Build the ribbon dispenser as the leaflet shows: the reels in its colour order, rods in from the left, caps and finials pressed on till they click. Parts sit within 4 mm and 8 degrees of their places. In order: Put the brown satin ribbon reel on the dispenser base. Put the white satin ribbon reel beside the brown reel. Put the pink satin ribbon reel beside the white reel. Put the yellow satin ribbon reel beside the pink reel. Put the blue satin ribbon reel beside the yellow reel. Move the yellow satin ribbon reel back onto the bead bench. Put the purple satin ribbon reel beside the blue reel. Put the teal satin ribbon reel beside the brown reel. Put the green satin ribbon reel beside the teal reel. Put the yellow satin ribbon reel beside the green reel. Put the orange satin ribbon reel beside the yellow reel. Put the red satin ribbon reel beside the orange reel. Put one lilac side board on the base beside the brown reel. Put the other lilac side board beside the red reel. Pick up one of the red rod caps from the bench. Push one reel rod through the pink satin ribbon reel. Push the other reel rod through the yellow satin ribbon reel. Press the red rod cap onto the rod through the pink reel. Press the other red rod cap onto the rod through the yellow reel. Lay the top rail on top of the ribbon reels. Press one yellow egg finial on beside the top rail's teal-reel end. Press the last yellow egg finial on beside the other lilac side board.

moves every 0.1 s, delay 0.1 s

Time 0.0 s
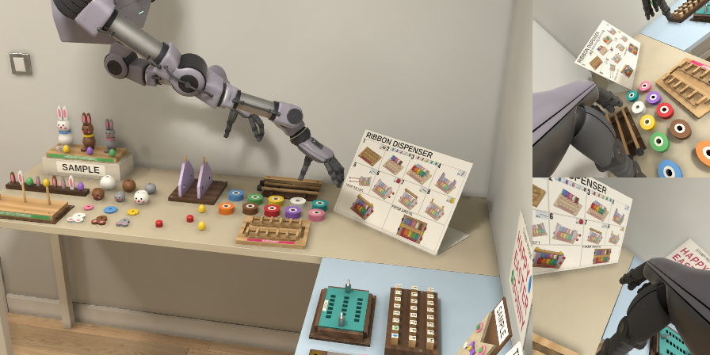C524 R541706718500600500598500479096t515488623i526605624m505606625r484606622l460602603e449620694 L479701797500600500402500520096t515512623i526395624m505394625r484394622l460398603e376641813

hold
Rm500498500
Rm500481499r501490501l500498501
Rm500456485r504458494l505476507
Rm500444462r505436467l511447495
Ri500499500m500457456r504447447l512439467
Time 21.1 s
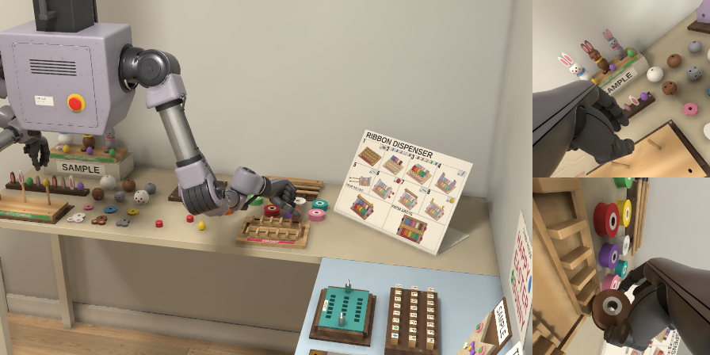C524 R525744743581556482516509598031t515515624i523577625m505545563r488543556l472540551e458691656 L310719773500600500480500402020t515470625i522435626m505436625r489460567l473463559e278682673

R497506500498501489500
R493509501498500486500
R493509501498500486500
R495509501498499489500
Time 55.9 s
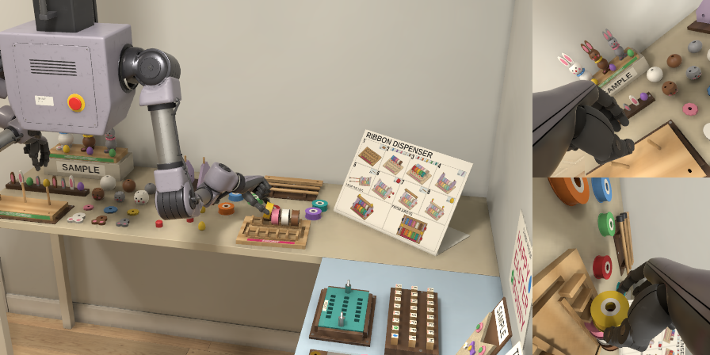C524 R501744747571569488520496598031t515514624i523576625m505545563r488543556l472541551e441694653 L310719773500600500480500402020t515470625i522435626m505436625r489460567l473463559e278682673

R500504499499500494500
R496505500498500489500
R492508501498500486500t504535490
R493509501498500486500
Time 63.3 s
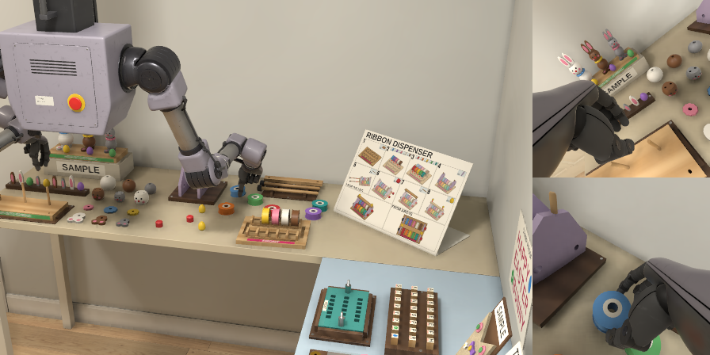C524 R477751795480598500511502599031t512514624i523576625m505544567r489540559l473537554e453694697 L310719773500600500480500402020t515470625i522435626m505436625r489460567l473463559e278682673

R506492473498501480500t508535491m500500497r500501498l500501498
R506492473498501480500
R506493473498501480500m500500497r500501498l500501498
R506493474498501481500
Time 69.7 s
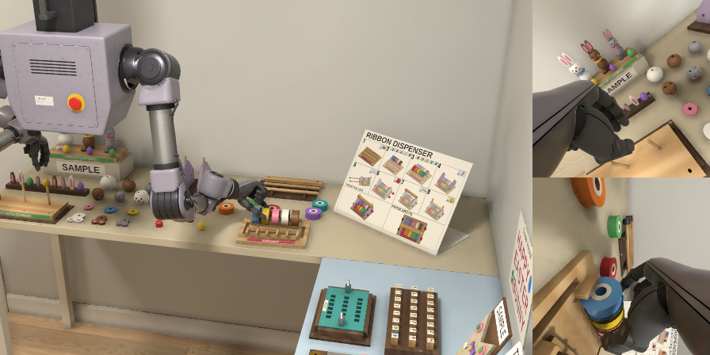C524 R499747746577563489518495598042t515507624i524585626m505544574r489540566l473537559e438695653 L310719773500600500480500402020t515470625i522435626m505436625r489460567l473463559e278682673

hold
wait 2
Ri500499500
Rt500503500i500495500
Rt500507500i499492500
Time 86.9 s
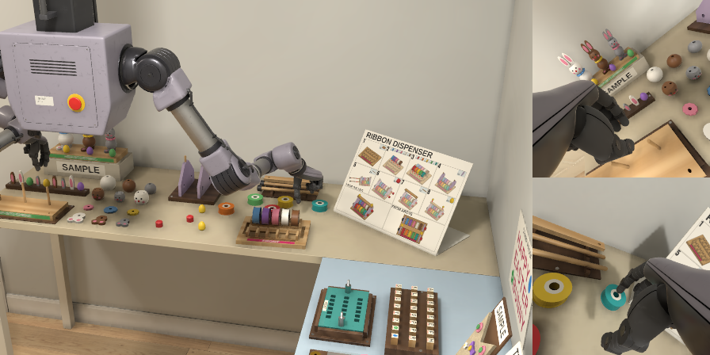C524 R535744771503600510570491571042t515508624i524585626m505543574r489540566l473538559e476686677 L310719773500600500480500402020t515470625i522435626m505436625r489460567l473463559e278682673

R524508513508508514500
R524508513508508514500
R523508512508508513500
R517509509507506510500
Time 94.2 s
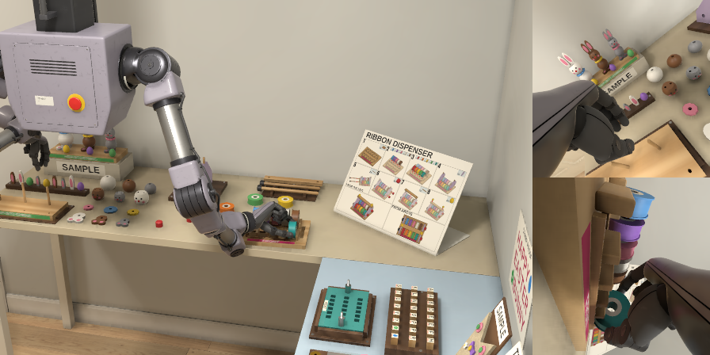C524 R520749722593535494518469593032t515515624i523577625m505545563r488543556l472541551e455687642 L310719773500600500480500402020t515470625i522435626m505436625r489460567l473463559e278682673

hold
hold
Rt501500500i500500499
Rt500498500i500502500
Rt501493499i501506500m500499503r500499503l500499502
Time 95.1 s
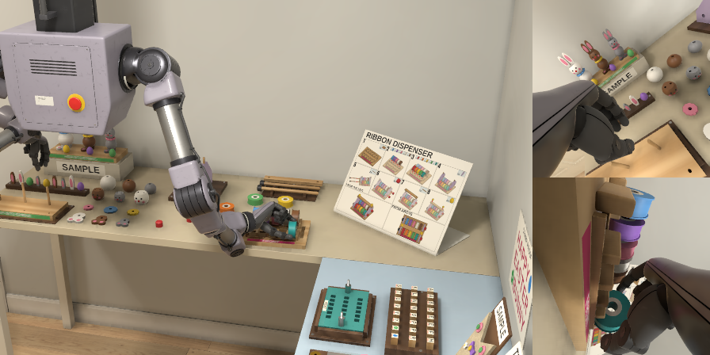C524 R520749722593535494518469593045t515505624i524587626m505543569r489541561l473538555e455687642 L310719773500600500480500402020t515470625i522435626m505436625r489460567l473463559e278682673

R500497500t500502500r500500503l500500503
R499486501500500501500
R498475504501500503500m500500501
R496470513502501508500
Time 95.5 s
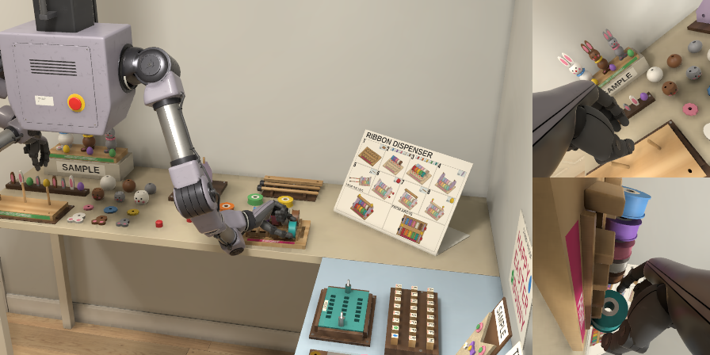C524 R519745722593536493519469593042t515507624i524585626m505543573r489540566l473538559e456685639 L310719773500600500480500402020t515470625i522435626m505436625r489460567l473463559e278682673

R493473523504501514500
R489481529505501518500
R489490529505500519500
R489495529505500519500
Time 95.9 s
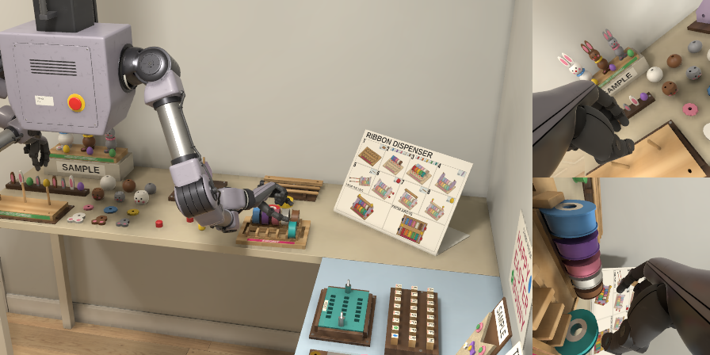C524 R516737730585552494525468591042t515508624i524585626m505543574r489540566l473538559e456684638 L310719773500600500480500402020t515470625i522435626m505436625r489460567l473463559e278682673

R490496530505501519500
R491497529504502518500
R490497530505501519500
R490498529505501519500
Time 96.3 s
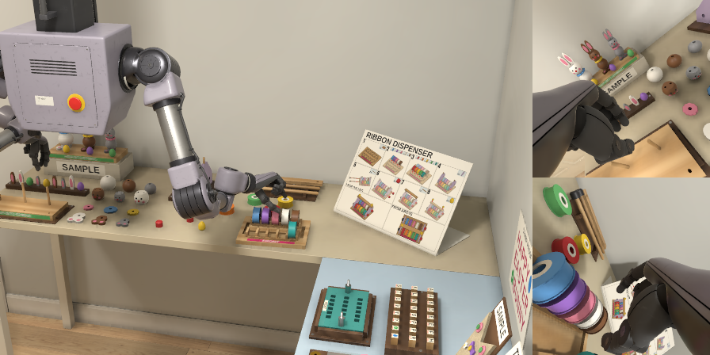C524 R512736742568574498535471589042t515508624i524585626m505543574r489540566l473538559e454688645 L310719773500600500480500402020t515470625i522435626m505436625r489460567l473463559e278682673

R491499528505501519500
R490501529505501519500
R490503530505501519500
R491505529504501520500
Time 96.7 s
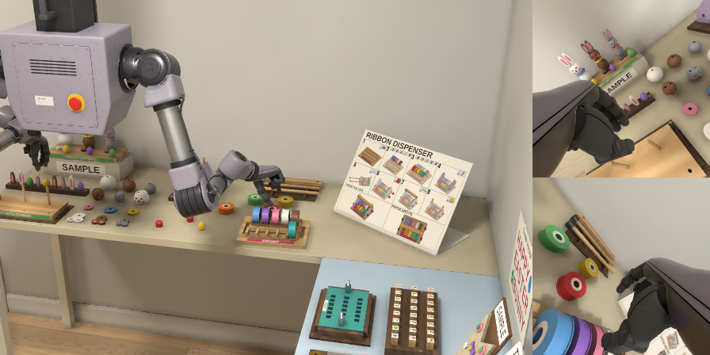C524 R507736755545589503544475586042t515508624i524585626m505543574r489540566l473538559e454692654 L310719773500600500480500402020t515470625i522435626m505436625r489460567l473463559e278682673

R492506529504501520500
R492508529505501519500
R491510528505501519500
R491511528505501519500
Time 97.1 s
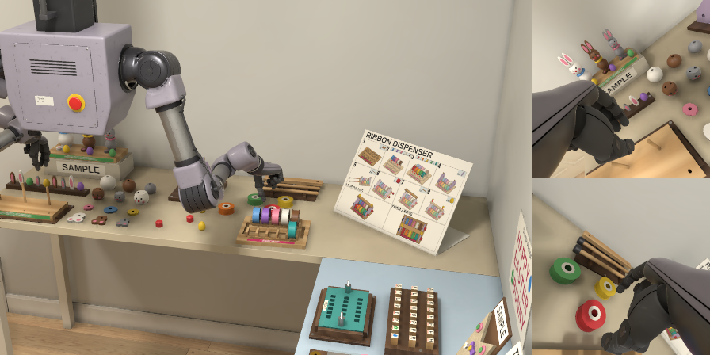C524 R501740769516598509551484584042t515508624i524585626m505543574r489540566l473538559e456694668 L310719773500600500480500402020t515470625i522435626m505436625r489460567l473463559e278682673

R492510528505501519500
R492511529505501520500
R491512529505501519500
R491512529505501519500
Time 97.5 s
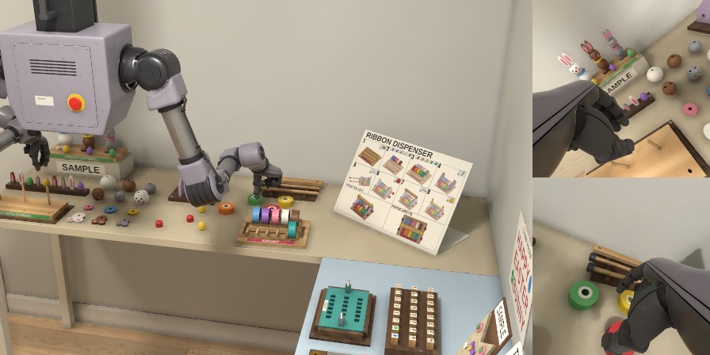C524 R497744779492599515555492583042t515508624i524585626m505543574r489540566l473538559e458694675 L310719773500600500480500402020t515470625i522435626m505436625r489460567l473463559e278682673

R492512527505501518500
R494512520504501514500
R496512513502501509500
R498508505501500504500
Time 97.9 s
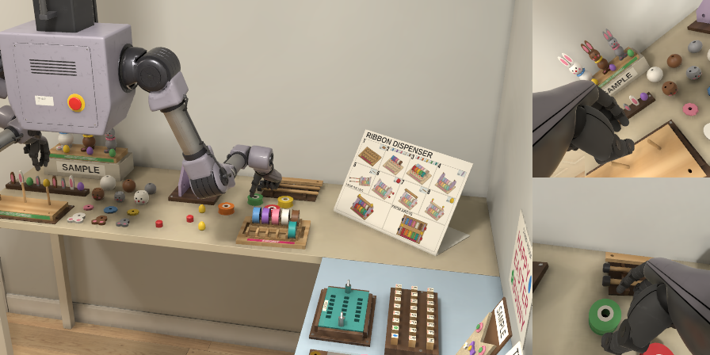C524 R493750791467592522557501582042t515508624i524585626m505543574r489540566l473538559e460693688 L310719773500600500480500402020t515470625i522435626m505436625r489460567l473463559e278682673

hold
hold
R500500500
R500502500
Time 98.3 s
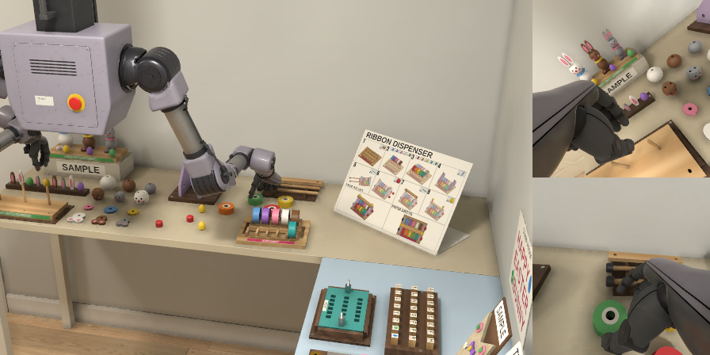C524 R492751792465591522557502582042t515508624i524585626m505543574r489540566l473538559e461693688 L310719773500600500480500402020t515470625i522435626m505436625r489460567l473463559e278682673

R500508500
R500515499
R500517499
R500516499
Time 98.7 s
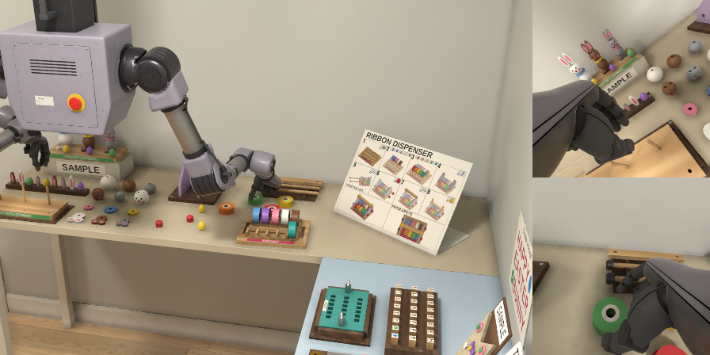C524 R492755792465591522557502582042t515508624i524585626m505543574r489540566l473538559e460693690 L310719773500600500480500402020t515470625i522435626m505436625r489460567l473463559e278682673

R500509500
hold
hold
hold
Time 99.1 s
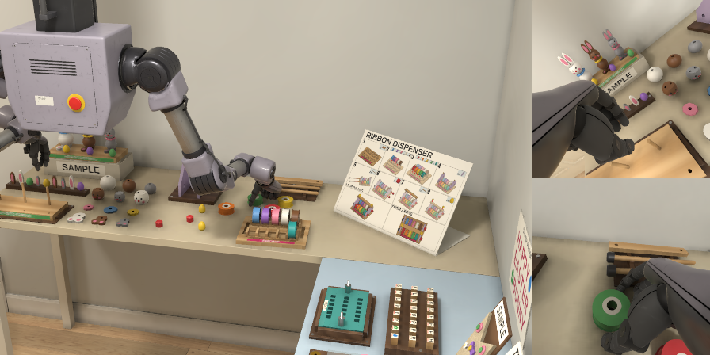C524 R492758792465591522557502582042t515508624i524585626m505543574r489540566l473538559e459693691 L310719773500600500480500402020t515470625i522435626m505436625r489460567l473463559e278682673

Rt500502500i500497500
Rt500506500i499493500
Rt500509500i499490500
Rt500510500i499489500
Rt500500501i500499500
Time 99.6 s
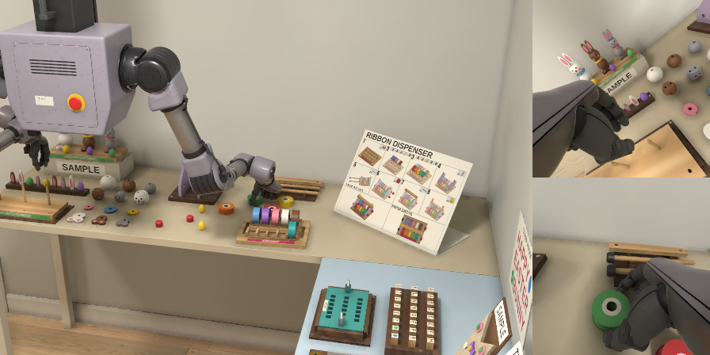C524 R492758792465591522557502582033t515513624i523579626m505543574r489540566l473538559e459693691 L310719773500600500480500402020t515470625i522435626m505436625r489460567l473463559e278682673

Rt501510499i499488498m500500499r500500499l500500499
Rt502523496i498476494m500500497r500500497l500500498
Rt503534491i497467489
R501494499t503533492m500500497r500500497l500500497
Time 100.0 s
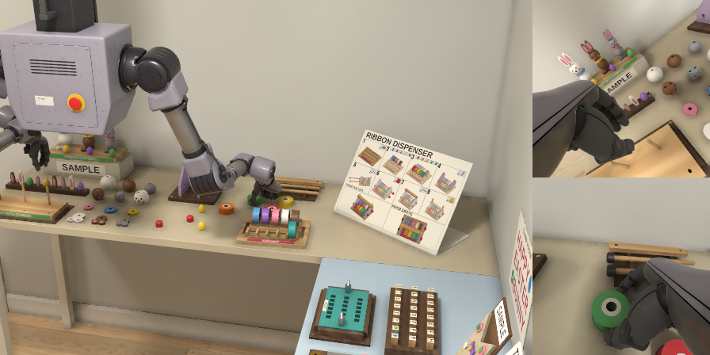C524 R492758792465591522557502582030t514515624i523576626m505543572r489540564l473538558e459693691 L310719773500600500480500402020t515470625i522435626m505436625r489460567l473463559e278682673

R501482496499500498500t504535491i497465488m500500497r500500497
R503475487498500493500t506534491m500500497l500500498
R506476476497499487500t508534491m500500497r500500497l500500498
R508480467496498483500m500500497r500501497l500500498
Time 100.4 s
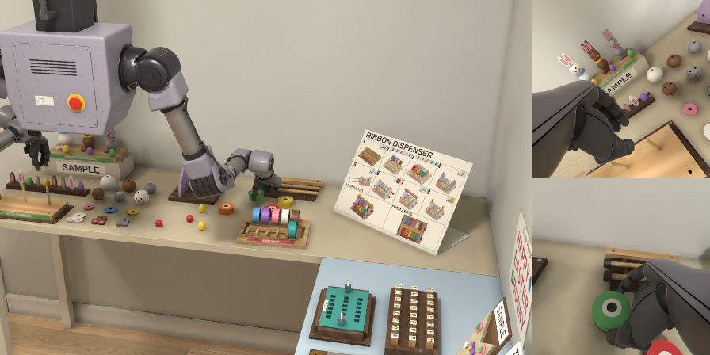C524 R494750787473594520557499582029t511515624i523576625m505543568r489540560l473538555e460694683 L310719773500600500480500402020t515470625i522435626m505436625r489460567l473463559e278682673

R509482465496498481500
R508482465496498481500m500500497r500501497l500501498
R508482465495498481500
R508483466495497481500
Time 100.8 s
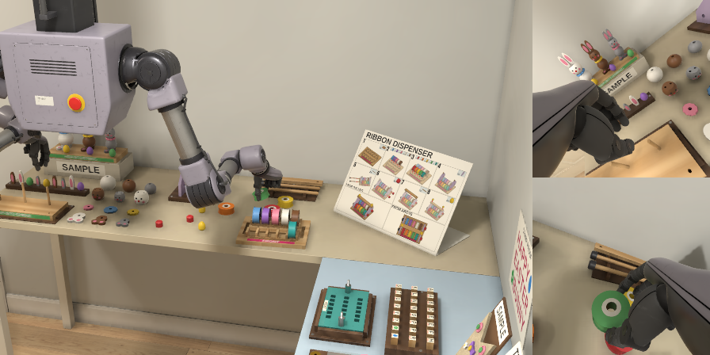C524 R498744774496599515554490584030t513515624i523576625m505543565r488541557l473538553e459693671 L310719773500600500480500402020t515470625i522435626m505436625r489460567l473463559e278682674

R509483466495497480500t507535490m500501498r500501499l500501499
R509484465496498481500
R509483465496498481500
R509484465495498481500
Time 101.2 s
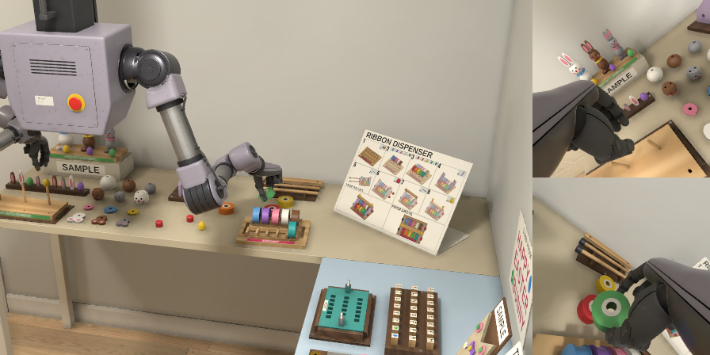C524 R503736759523597509547481586030t513515624i523576625m505544563r488542556l472539552e459691657 L310719773500600500480500402020t515470625i522435626m505436625r489460567l473463559e278682674

R509487466495498481500t508535491m500501500r500501500l500501499
R509492465496498481500
R509498465496498481500
R509505465495498481500
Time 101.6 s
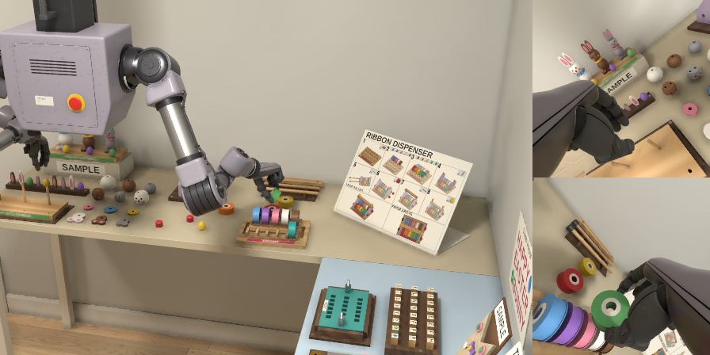C524 R508731743551586504537474589031t515515624i523576625m505545563r488543556l472540551e461683640 L310719773500600500480500402020t515470625i522435626m505436625r489460567l473463559e278682674

R509512465495498481500
R509517466496498481500
R509519465496498481500
R507519472496498485500
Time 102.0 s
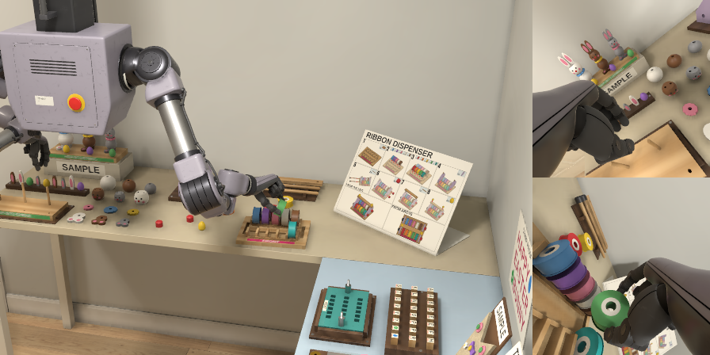C524 R512735730570571501528471591031t515515625i523576625m505545563r488543556l472540551e461679633 L310719773500600500480500402020t515470625i522435626m505436625r489460567l473463559e278682673

R505519482498499490500
R503515491499499495500
R501508496
hold
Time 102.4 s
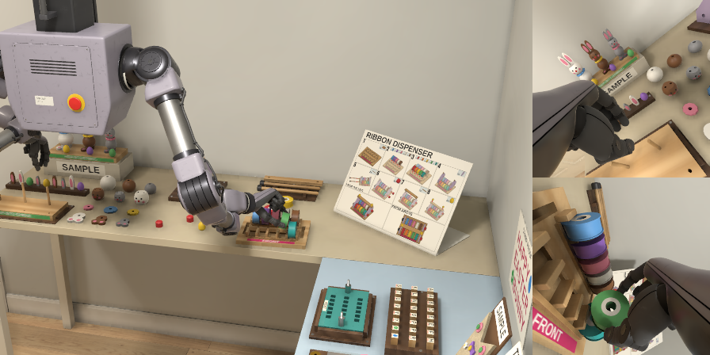C524 R514742723579561500523470593031t515515625i523576625m505545563r488543556l472540551e460678631 L310719773500600500480500402020t515470625i522435626m505436625r489460567l473463559e278682673

hold
hold
R500504500499502500500
R500508500499504499500
R501507500
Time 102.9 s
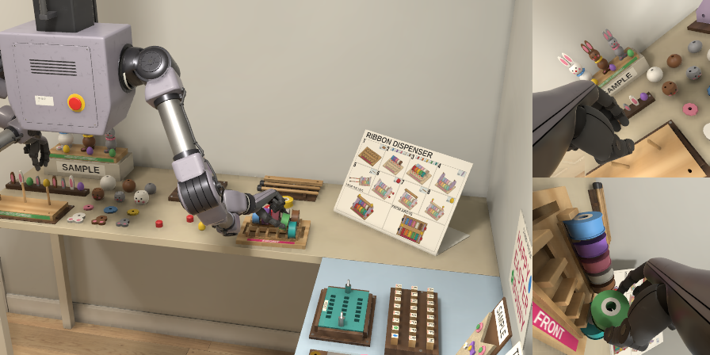C524 R514742723579562499523471593031t515515625i523576625m505545563r488543556l472540551e459678631 L310719773500600500480500402020t515470625i522435626m505436625r489460567l473463559e278682673

R502504500500501499500
R501504500499500494500
R496506500498500489500
R492508501498500486500
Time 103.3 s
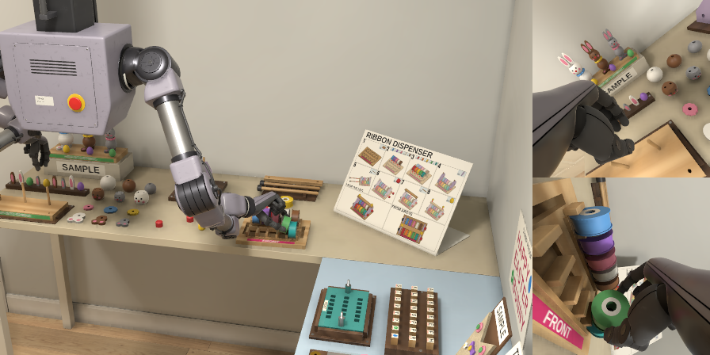C524 R515744723581558497525471592031t515515625i523576625m505545563r488543556l472540551e457681634 L310719773500600500480500402020t515470625i522435626m505436625r489460567l473463559e278682673

R493509501498500486500
R496509501499500490500
R497508501499500494500
hold
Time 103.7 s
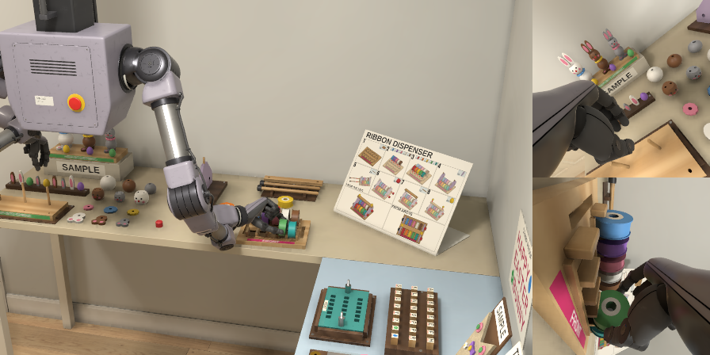C524 R512747723590543495519469593031t515515625i523576625m505545563r488543556l472540551e452686638 L310719773500600500480500402020t515470625i522435626m505436625r489460567l473463559e278682673

hold
R501500499500500500500
hold
Rt505535490
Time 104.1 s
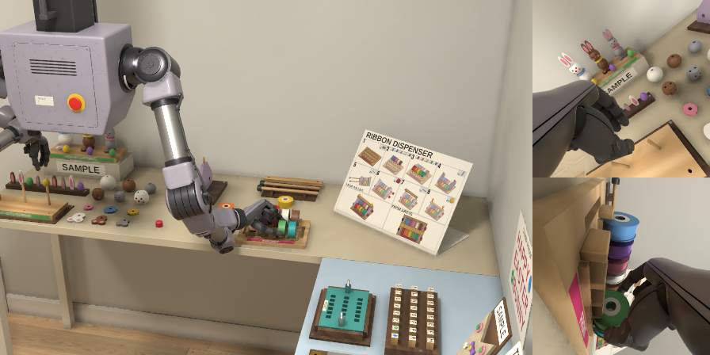C524 R512748723591540495519469593031t515515625i523576625m505545563r488543556l472540551e451686640 L310719773500600500480500402020t515470625i522435626m505436625r489460567l473463559e278682673

Rt504527494i498474493
Rt501509499i499491499
Rt501500500i500501500
Rt500499500
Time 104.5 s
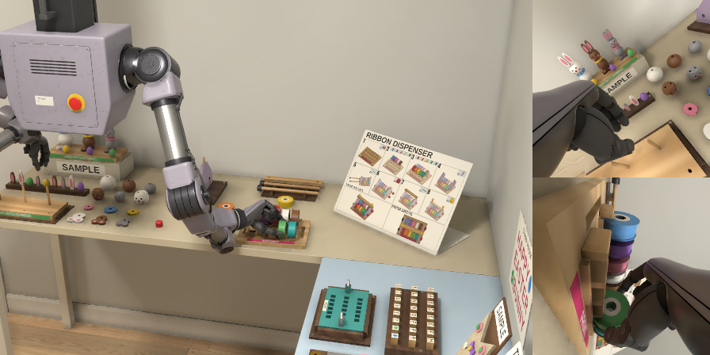C524 R512748723591540495519469593032t515514624i523577626m505545563r488543556l472540551e451686639 L310719773500600500480500402020t515470625i522435626m505436625r489460567l473463559e278682673

hold
Rt500499500i500500499
Rt500498500i500502500
Rt501494499i501506500m500499503r500499503l500499502
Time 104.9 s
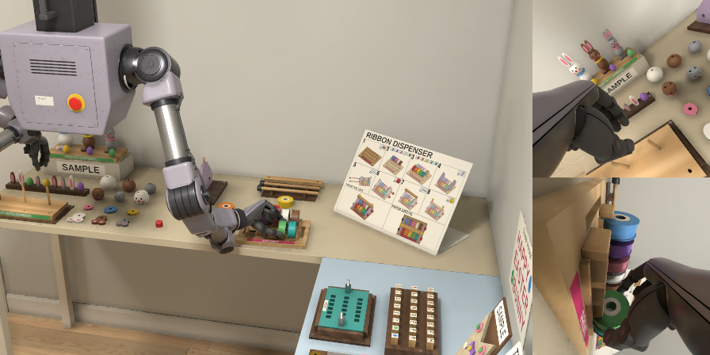C524 R512748723591540495519469593035t515512625i523578625m505545563r488543556l472540551e451686639 L310719773500600500480500402020t515470625i522435626m505436625r489460567l473463559e278682673

Rt501493500i501508501m500500506r500498506l500499504
Rt500496500i500505500m500500506r500497507l500499504
Rt499499500i500501500m500500506r500498506l500499505
Rt500502500m500499505r500499504l500499504
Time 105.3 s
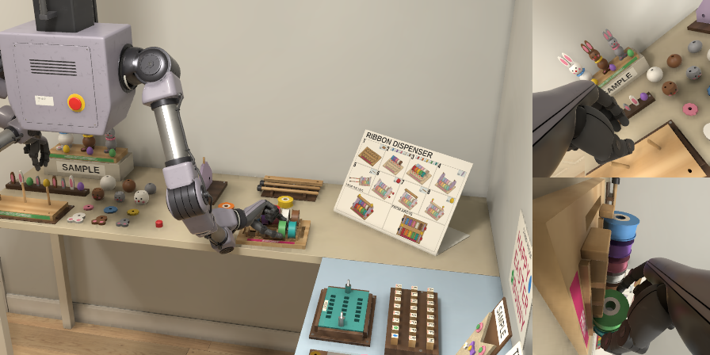C524 R512748723591540495519469593045t516506624i524586626m505545568r488541561l473539554e451686639 L310719773500600500480500402020t515470625i522435626m505436625r489460567l473463559e278682673

Rm500499504r500500503l500499504
Rt500501500m500499503
R500498501r500500501
R500487501
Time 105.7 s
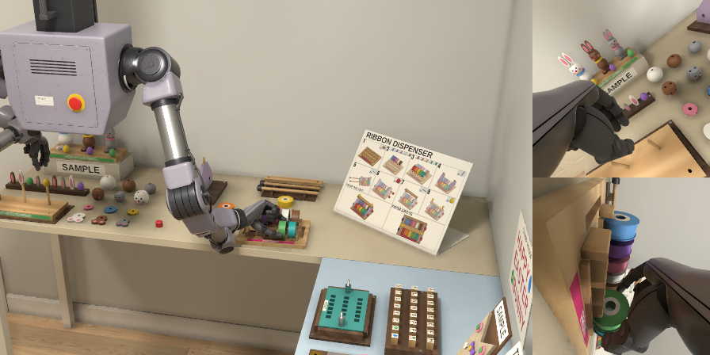C524 R512748723591540495519469593042t515508624i524585626m505544573r489540566l473538559e451686639 L310719773500600500480500402020t515470625i522435626m505436625r489460567l473463559e278682673

R500475503501500502500
R502468510502501508500
R504470519504501514500
R504478525505500517500
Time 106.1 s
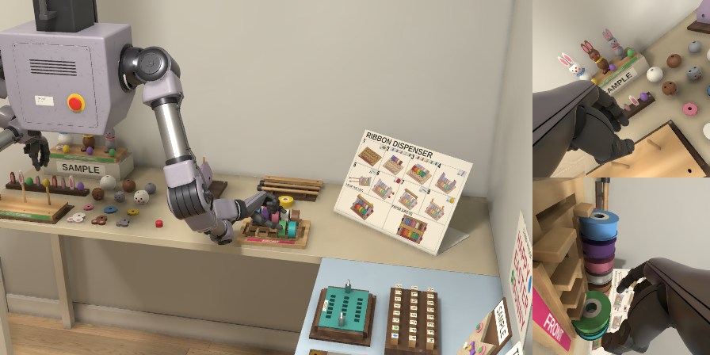C524 R512739726588548495522469592042t515508624i524585626m505543574r489540566l473538559e454683636 L310719773500600500480500402020t515470625i522435626m505436625r489460567l473463559e278682673

R504488525505500518500
R504494525505501518500
R504497526505501518500
R504498525505501518500
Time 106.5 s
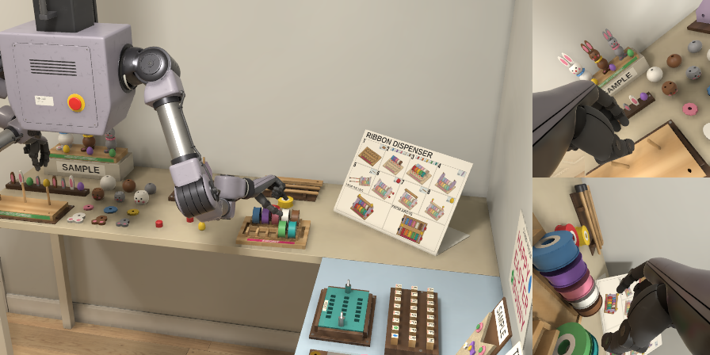C524 R513735735575566499529469590042t515508624i524585626m505543574r489540566l473538559e457684638 L310719773500600500480500402020t515470625i522435626m505436625r489460567l473463559e278682673

R504499524505501518500
R505499524505501519500
R505500524505501519500
R505501524505501519500
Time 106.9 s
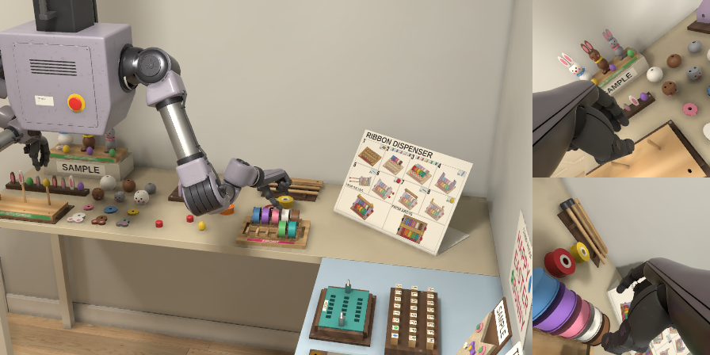C524 R514735746555584503539472588042t515508624i524585626m505543574r489540566l473538559e462685645 L310719773500600500480500402020t515470625i522435626m505436625r489460567l473463559e278682673

R505503524504501518500
R505504524504500518500
R505505525505500518500
R506507525505501519500
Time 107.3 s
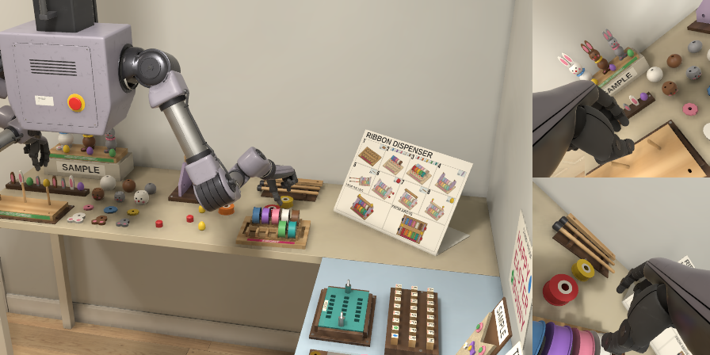C524 R515737756531595508546478586042t515508624i524585626m505543574r489540566l473538559e468685653 L310719773500600500480500402020t515470625i522435626m505436625r489460567l473463559e278682673

R505508524505501519500
R505509524505501519500
R506510523505501518500
R506511523505501518500
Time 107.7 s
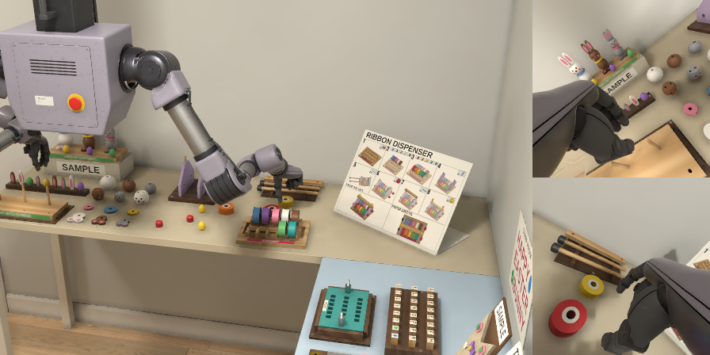C524 R517740766504599515552485584042t515508624i524585626m505543574r489540566l473538559e474685663 L310719773500600500480500402020t515470625i522435626m505436625r489460567l473463559e278682673

R506511524505501518500
R506511525505501519500
R505511524505501519500
R505511523505501518500
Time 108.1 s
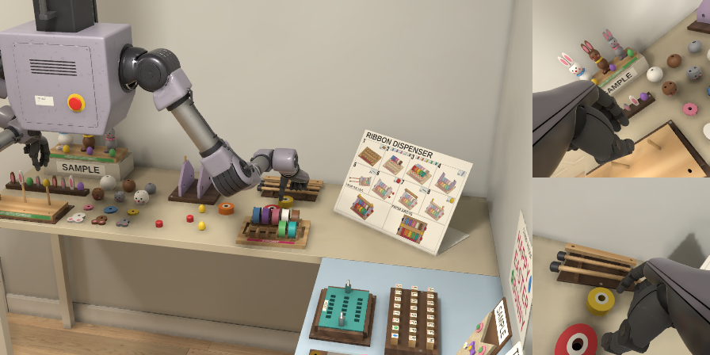C524 R518745777479595522556494583042t515508624i524585626m505543574r489540566l473538559e478685675 L310719773500600500480500402020t515470625i522435626m505436625r489460567l473463559e278682673

R505511522504501517500
R504512518503500513500
R502511512502500508500
R500508505501501504500
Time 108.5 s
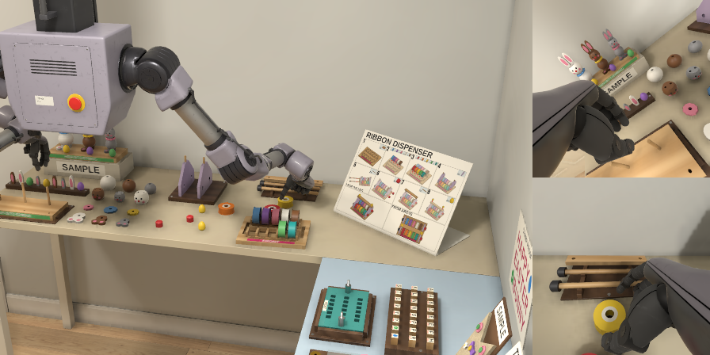C524 R519750787456585528557502582042t515508624i524585626m505543574r489540566l473538559e480682692 L310719773500600500480500402020t515470625i522435626m505436625r489460567l473463559e278682673

hold
R500501499500500500500
hold
hold
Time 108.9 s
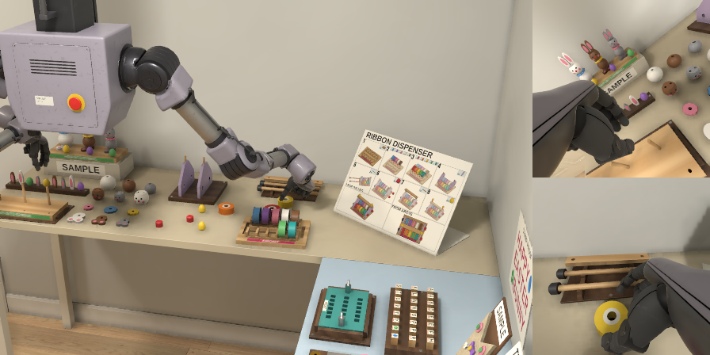C524 R519751787454584529558503582042t515508624i524585626m505543574r489540566l473538559e480681693 L310719773500600500480500402020t515470625i522435626m505436625r489460567l473463559e278682673

R500508500
R500515500
R499518500
R500515500
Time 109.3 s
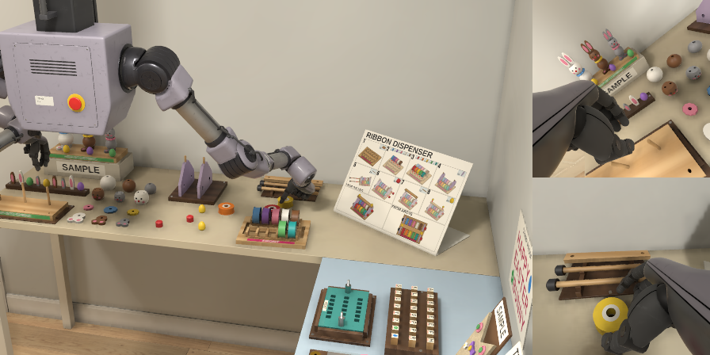C524 R519754787454584529557503582042t515508624i524585626m505543574r489540566l473538559e480681696 L310719773500600500480500402020t515470625i522435626m505436625r489460567l473463559e278682673

R500510500500500500500
hold
R500500500
hold
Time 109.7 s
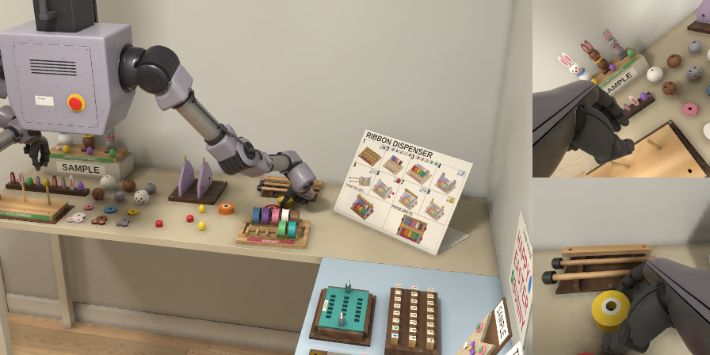C524 R519759787454584529557503582042t515508624i524585626m505543574r489540566l473538559e479681700 L310719773500600500480500402020t515470625i522435626m505436625r489460567l473463559e278682673

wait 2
Rt500502500i500497500
Rt500506500i499493500
Rt500509500i499490500
Rt500510500i499489500
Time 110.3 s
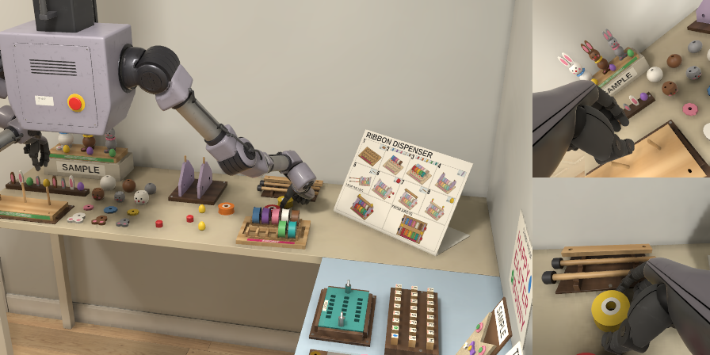C524 R519759787454584529557503582038t515509624i524582626m505543574r489540566l473538559e479681699 L310719773500600500480500402020t515470625i522435626m505436625r489460567l473463559e278682673

Rt500498500i500499500
Rt501511499i499488498m500500499r500500499l500500499
Rt502524496i498476494m500500497r500500497l500500497
Rt503535492i497468490
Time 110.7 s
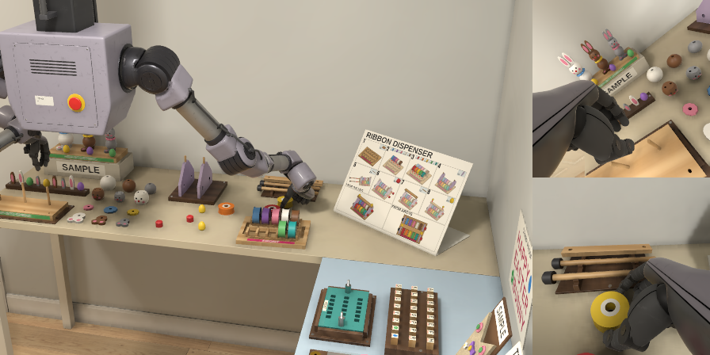C524 R519759787454584529557503582033t515512624i523577626m505543574r489540565l473538559e479681699 L310719773500600500480500402020t515470625i522435626m505436625r489460567l473463559e278682673

R500494499500500499500m500500497r500500497
R499482496500499498500t504536490i497466488m500500497r500500497l500500498
R498474488498499493500t506536491m500500497l500500498
R495475477496498487500t507535491m500500497r500500497l500500498
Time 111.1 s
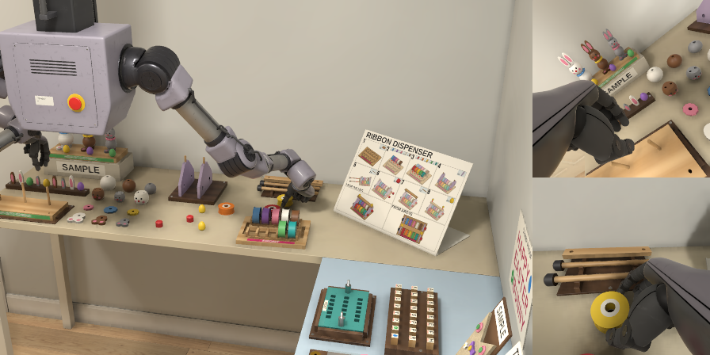C524 R519755787455585529557503582030t512515624i523576626m505543570r489540562l473538556e479682695 L310719773500600500480500402020t515470625i522435626m505436625r489460567l473463559e278682673

R491479470495497483500t508535491m500500497r500501497l500501498
R489481468495497482500
R490481470496497482500t508535490i497466488m500500497r500501497l500501498
R491482470496497481500
